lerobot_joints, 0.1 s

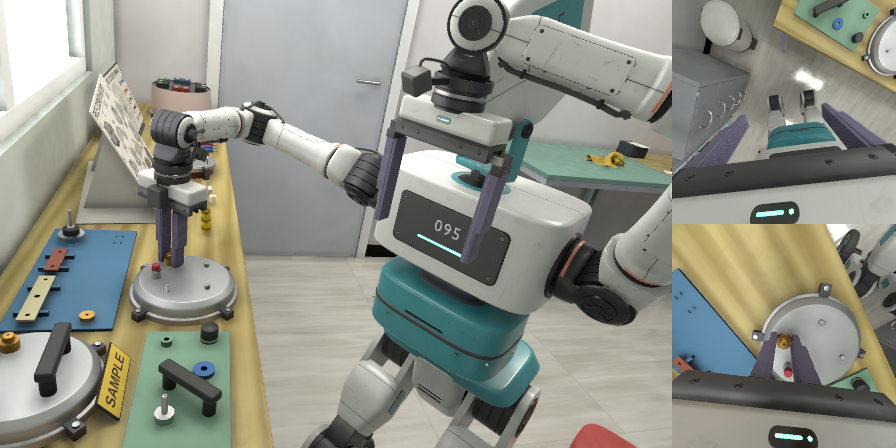R joints 130 79 -120 106 -81 97 12, 390 -434 854, 0 0 -100, -24 97 0, 24. L joints 151 17 -102 89 -32 99 -109, 303 36 1103, 0 0 -100, 0 -100 0, 128. Torso joints 209. Base. Camera 839 305 1360, -72 -56 -42, -66 73 16
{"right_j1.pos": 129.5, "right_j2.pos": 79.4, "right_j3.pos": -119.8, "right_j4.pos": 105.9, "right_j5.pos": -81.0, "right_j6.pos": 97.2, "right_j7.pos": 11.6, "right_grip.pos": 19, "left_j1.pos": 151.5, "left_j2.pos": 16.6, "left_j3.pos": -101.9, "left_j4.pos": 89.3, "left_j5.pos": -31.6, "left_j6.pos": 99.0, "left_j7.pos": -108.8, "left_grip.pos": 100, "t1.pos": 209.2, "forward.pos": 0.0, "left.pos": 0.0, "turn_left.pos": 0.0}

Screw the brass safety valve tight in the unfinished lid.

{"right_j1.pos": 128.1, "right_j2.pos": 79.5, "right_j3.pos": -118.2, "right_j4.pos": 105.8, "right_j5.pos": -81.1, "right_j6.pos": 97.5, "right_j7.pos": 38.5, "right_grip.pos": 0, "left_j1.pos": 151.5, "left_j2.pos": 16.6, "left_j3.pos": -101.9, "left_j4.pos": 89.4, "left_j5.pos": -31.6, "left_j6.pos": 98.9, "left_j7.pos": -108.8, "left_grip.pos": 100, "t1.pos": 209.3, "forward.pos": -0.1, "left.pos": 0.0, "turn_left.pos": 0.0}
